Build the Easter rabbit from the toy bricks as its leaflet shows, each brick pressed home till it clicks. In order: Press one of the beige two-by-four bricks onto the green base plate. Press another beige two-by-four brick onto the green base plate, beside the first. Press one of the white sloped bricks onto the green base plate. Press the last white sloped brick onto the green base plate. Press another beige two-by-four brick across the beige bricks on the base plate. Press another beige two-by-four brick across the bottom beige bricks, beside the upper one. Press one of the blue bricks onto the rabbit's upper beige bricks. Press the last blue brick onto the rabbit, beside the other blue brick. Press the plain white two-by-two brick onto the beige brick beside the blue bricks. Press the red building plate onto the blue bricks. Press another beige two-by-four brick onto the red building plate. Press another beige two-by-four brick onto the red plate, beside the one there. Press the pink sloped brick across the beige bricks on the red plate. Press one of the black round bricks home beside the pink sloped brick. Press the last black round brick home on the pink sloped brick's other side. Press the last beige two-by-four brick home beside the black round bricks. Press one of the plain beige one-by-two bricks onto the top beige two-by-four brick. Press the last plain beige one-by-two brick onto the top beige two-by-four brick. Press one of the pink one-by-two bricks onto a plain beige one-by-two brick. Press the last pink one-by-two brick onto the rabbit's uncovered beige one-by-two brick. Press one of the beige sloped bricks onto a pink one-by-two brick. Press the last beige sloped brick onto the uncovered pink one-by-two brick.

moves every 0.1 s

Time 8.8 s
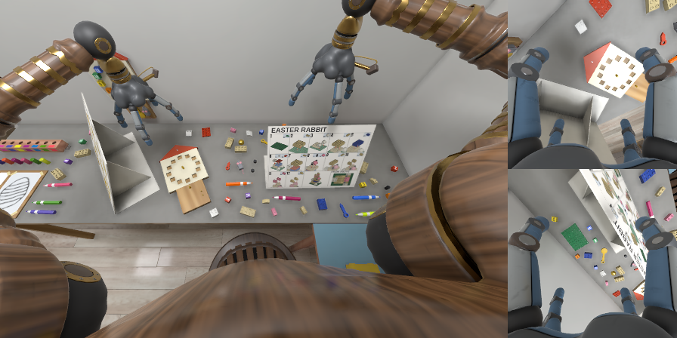C561 R562607385500600500402500481195t500390679i609500679m500609679r391500679e645549324 L396627374500600500598500519195t500610679i610500679m500390679r390500679e343571284

R500499499 L500499499
R500500499 L500500499
Re498500503 Le501500502
Re499498503 Le501498502
Re499496503 Le501496501
Re499495503 Le501495501
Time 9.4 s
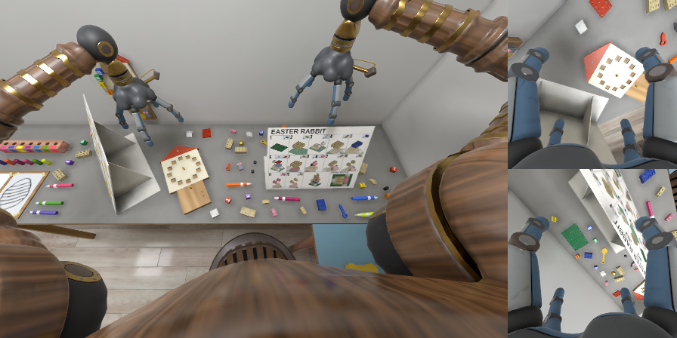C561 R562610385500600500402500481195t500390679i609500679m500609679r391500679e646550324 L396630374500600500598500519195t500610679i610500679m500390679r390500679e343572284

Re499495503 Le502494501
Re499493503 L500500499e502493501
Re499492502 Le502492501
Re499494502 Le502493501
Re499494502 Le502493501
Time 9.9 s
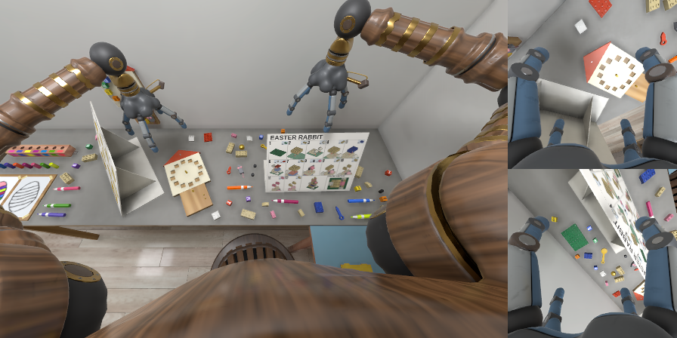C561 R562619385500600500402500481195t500390679i609500679m500609679r391500679e646556324 L396640374500600500598500519195t500610679i610500679m500390679r390500679e343577284

Re499494502 Le502494500
Re499493502 Le502492500
Re499492502 Le503491501
Re499492502 L500499499e503492501
R500499499e498494502 Le502493501
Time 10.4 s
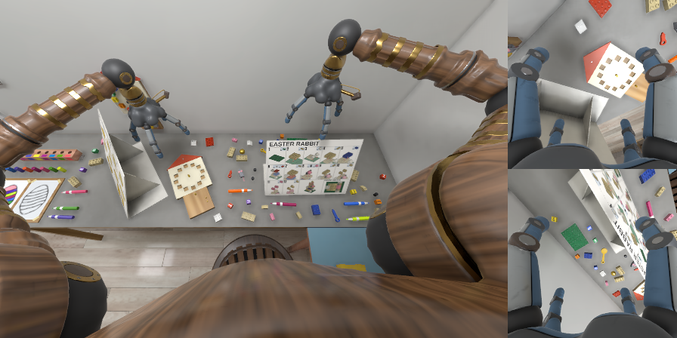C561 R562629385500600500402500481195t500390679i609500679m500609679r391500679e646561324 L396649374500600500598500519195t500610679i610500679m500390679r390500679e344582283

Re498496502 Le502496501
L500498498
hold
hold
hold
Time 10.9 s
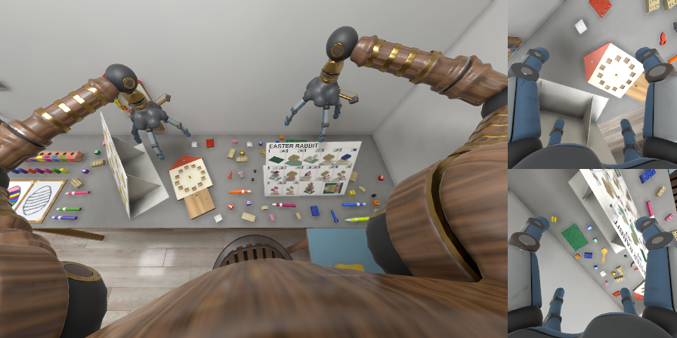C561 R562633385500600500402500481195t500390679i609500679m500609679r391500679e646563324 L396653374500600500598500519195t500610679i610500679m500390679r390500679e344585282

L500499499
hold
R501498498t500502500i498500500m500498500r502500500
R509498497t500508500i492500500m500493500r508500500
R518499495500501500500t500512500i488500500m500488500r512500500
R528500494500503500500t500510500i489500500m500489500r511500500
R536500495500505500500t500508500i489500500m500489500r511500500e515500478
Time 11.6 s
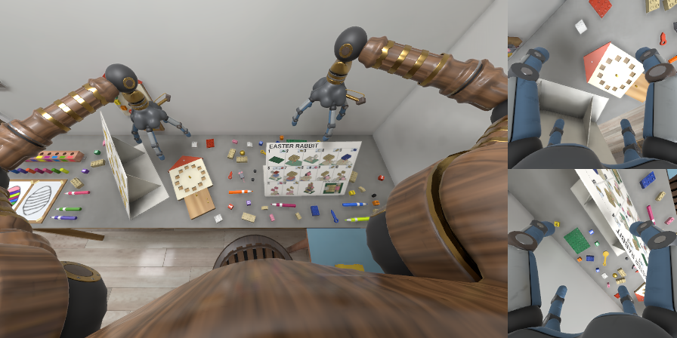C561 R567633384500600500402500482179t500401679i599500679m500599679r401500679e651564318 L396653374500600500598500519195t500610679i610500679m500390679r390500679e344585282

R543501497500507500500t500505500i489500500m500489500r511500500e516498475
R548503498500509500500t500505500i489500500m500489500r511500500e517501471
R551503499500511500500t500506500i489500500m500489500r511500500e515504472
R552503500500511499500t500507500i489500500m500489500r511500500e513502474
R552504500500511499500t500508500i489500500m500489500r511500500e511502476
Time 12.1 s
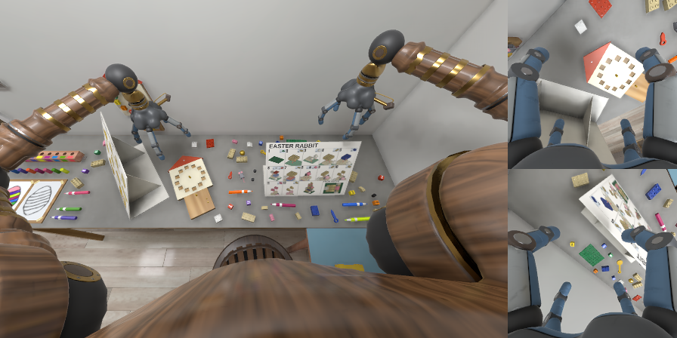C561 R596634384500600500400500500149t500412679i581500679m500581679r419500679e660564301 L396653374500600500598500519195t500610679i610500679m500390679r390500679e344585283

R552504500501511499500t500509500i489500500m500489500r511500500e510502476
R552505500501511499500t500509500i489500500m500489500r511500500e508503479 L499499499
R551507498500511500500t500509500i488500500m500488500r512500500e507504480
R550512495500511500500t500509500i488500500m500488500r512500500
R548517492500511499500t500509500i488500500m500488500r512500500
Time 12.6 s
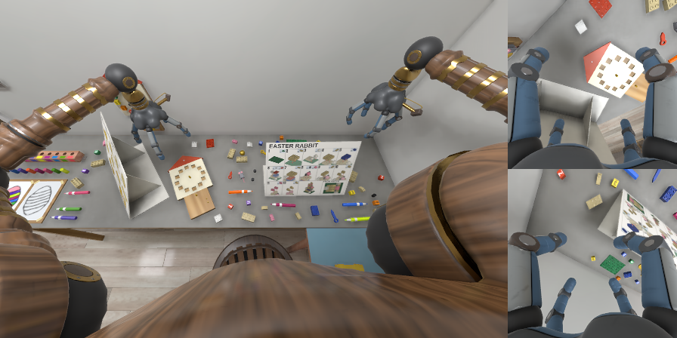C561 R622638385499600500402499519121t500425679i565500679m500565679r435500679e666567287 L396653374500600500598500519195t500610679i610500679m500390679r390500679e344584283

R541524487500511499500t500511500i487500500m500487500r513500500
R534530482501511499500t500512500i488500500m500488500r512500500e504516479
R523537477501511499500t500512500i494500500m500494500r506500500e504516476
R512541474500510499500t500513500i496500500m500495500r504500500
R502542472500510499500t500503499i496500499m500496499r504500499
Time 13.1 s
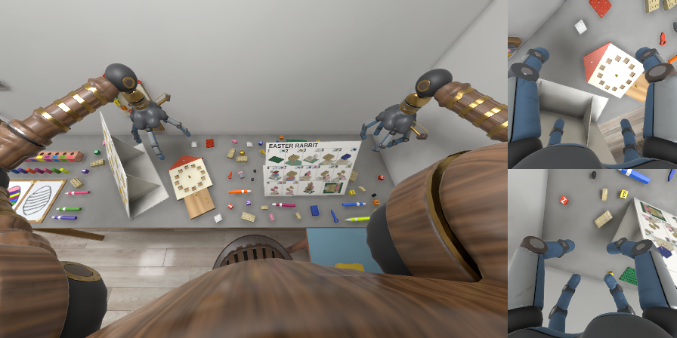C561 R641655376499600500408499540088t500443679i550500679m500550679r450500679e668577274 L395653374500600500598500519195t500610679i610500679m500390679r390500679e344585283

R495542472501510499500t500510497i483500495m500483495r517500495
R493540473500507500500t500505500i499500500m500499500r501500500
R493536475500504500500t500508499i493500498m500493498r507500498e497520484
R494532479t500500501i508500502m500508502r492500502e497515487
R495529482500501500500e497515490
